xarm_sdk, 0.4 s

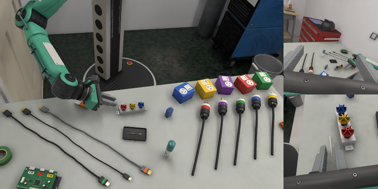R 422 -520 29, 48 67 -57, 81 -59 0, 16. L 603 71 464, 25 -97 -7, -95 -26 17, 110. Camera 823 -943 745, -36 56 -75, 76 64 11
right.set_servo_cartesian([422.2, -519.8, 28.8, -179.8, -55.3, 53.9])
right.set_gripper_position(126)
left.set_servo_cartesian([602.7, 70.8, 464.0, 113.4, -79.4, -8.5])
left.set_gripper_position(850)

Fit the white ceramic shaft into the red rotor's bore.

right.set_servo_cartesian([422.4, -520.1, 25.9, -179.8, -55.2, 53.9])
left.set_servo_cartesian([603.0, 70.8, 463.8, 113.1, -79.5, -8.1])
